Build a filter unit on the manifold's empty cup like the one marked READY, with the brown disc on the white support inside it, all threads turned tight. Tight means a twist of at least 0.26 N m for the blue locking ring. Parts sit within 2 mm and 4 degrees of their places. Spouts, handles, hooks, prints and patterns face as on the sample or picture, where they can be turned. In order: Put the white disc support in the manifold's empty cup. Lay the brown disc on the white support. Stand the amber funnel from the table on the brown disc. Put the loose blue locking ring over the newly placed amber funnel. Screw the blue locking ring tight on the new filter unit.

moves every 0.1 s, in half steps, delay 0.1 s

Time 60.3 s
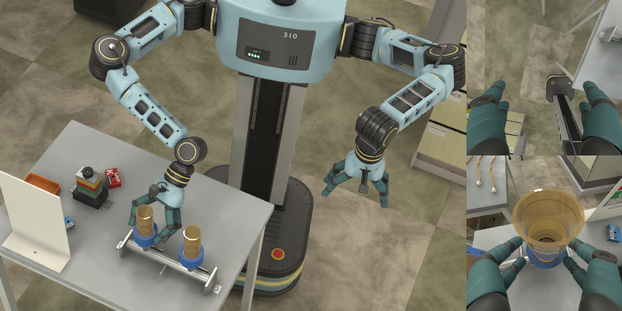C551 R472896510469571437411501545062t519461631i519539631m481539631r481462631e437833601 L589846509500600500402500519112t519566631i519434631m481434631r481566631e638803568

R482494495496370503500
R490496497496388498500
R495492497495408497500e488488523
R497490496494420494500e491522518
R496492498495420497500e494558506 Le497504496
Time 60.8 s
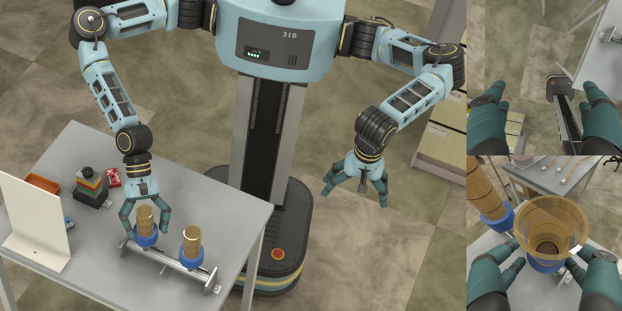C551 R471895510525571434406501466062t519461631i519538631m481539631r481462631e429829613 L589846509500600500402500519112t519566631i519434631m481434631r481566631e638803568

R497498501496414498500
R495500502500408500500
R494504499501408503500t500505500i500495500m500495500r500505500
R496504495502422505500
R496504495502442505500t500505500i500495500m500495500r500505500
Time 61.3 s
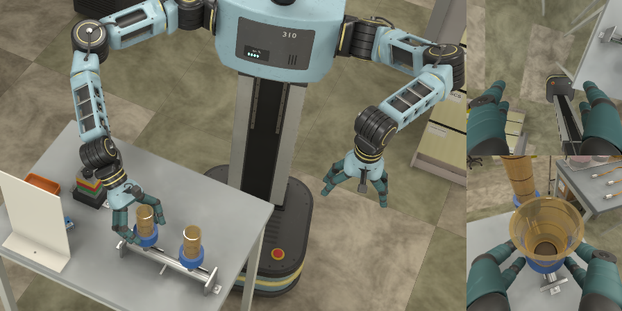C551 R470896510557571459441501419058t519463631i519537631m481537631r481463631e433841606 L589846509500600500402500519112t519566631i519434631m481434631r481566631e638803568

R498502499502466505500t500505500i500495500m500495500r500505500
R499500502t500505500i500495500m500495500r500501500
Rt500500501i500495500m500495500
Rt500502500i500495499r500505499
Rt500507499i500489498m500489498r500512498
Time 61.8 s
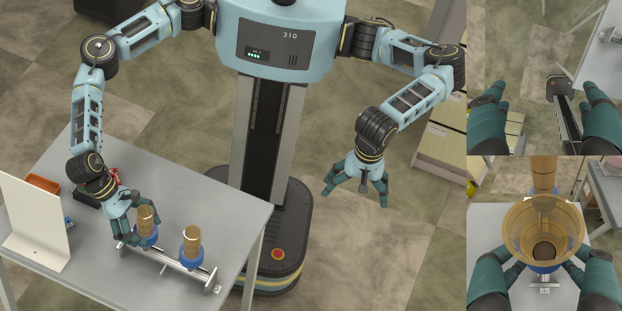C551 R470896509562573471458500409050t519466631i519532631m481533631r481466631e437842601 L589846509500600500402500519112t519566631i519434631m481434631r481566631e638803568

Rt500512497i500483496m500484496r500518496
R503498504498506499500i500483496m500483496
R505494507497518496500r500517497
R509492509497540494500
R512488511496564491500
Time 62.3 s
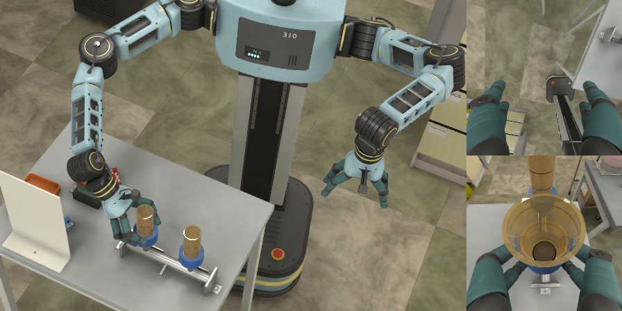C551 R470896509560572466451500413046t519469630i519531631m481532631r481468630e435841604 L589846509500600500402500519112t519566631i519434631m481434631r481566631e638803568

R514488512496580491500e457468568
R513486509495586493500e469452549 Le496498498
R512486504496586495500
R510486503495582497500e496446507
R507484499495582497500e502472496
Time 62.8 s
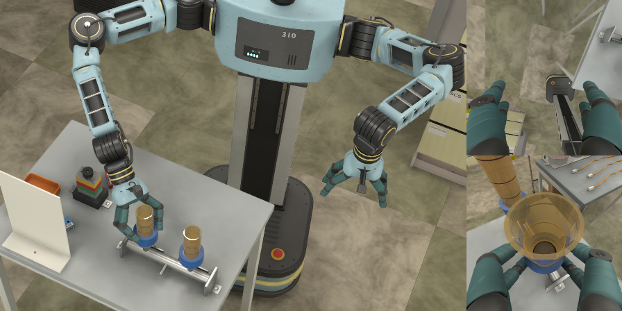C551 R470896510533571438411500453046t519469630i519531631m481532631r481468631e429832613 L589846509500600500402500519112t519566631i519434631m481434631r481566631e638803568

R509486500495590497500
R511486501495604497500
R517488507496620498500e544514426
R522492509498634499500e570510394
R523496508502642501500e601510373
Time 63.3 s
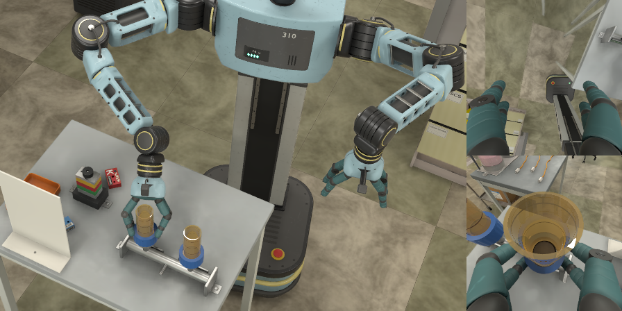C551 R471896510484572432403501523046t519469630i519531631m481532631r481468631e434833605 L589846509500600500402500519112t519566631i519434631m481434631r481566631e638803568

R522498505503644499500e627522368
R520498501503636499500e638526381
R513500498503624499500t499508499i500486497m500486497r500513497
R508500498503596499500t500503499i500495499m500495499r500505499
R505500498502568501500t500499500i500501500m500501500r500499500
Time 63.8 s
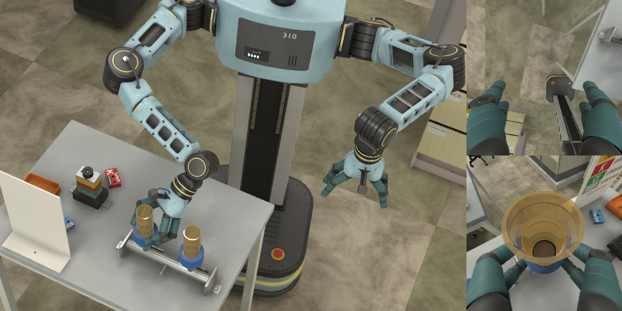C551 R471897509438573471457500590047t519468630i519532631m481532631r481468631e458838583 L589846509500600500402500519112t519566631i519434631m481434631r481566631e638803568

R505500503500530500500t500497500i500503500m500503500r500497500
R507498508500496500500t500496500i500505500m500505500r500495500
R507498513499456502500t500494500i500506500m500506500r500494500
R504496518499424502500t499495501i500505500m500504500r500496500
R498494517496394503500i500503500
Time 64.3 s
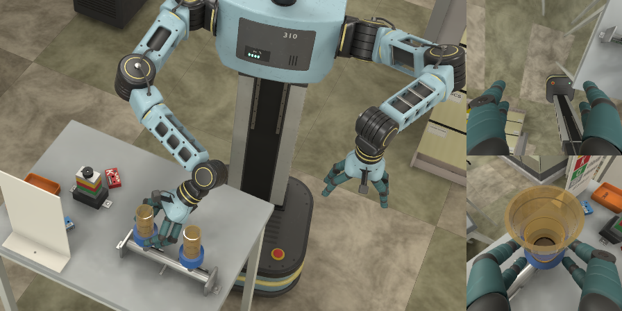C551 R473897510439573468453500588060t519462631i519538631m481538631r481462631e457837584 L590846509500600500402500519112t519566631i519434631m481434631r481566631e638803568

R490492515495374502500t499499500i500501500
R483488507492362502500t500501500
R479486500492358502500
R480490494492362502500e416480616 Le495498497
R483494493495372502500
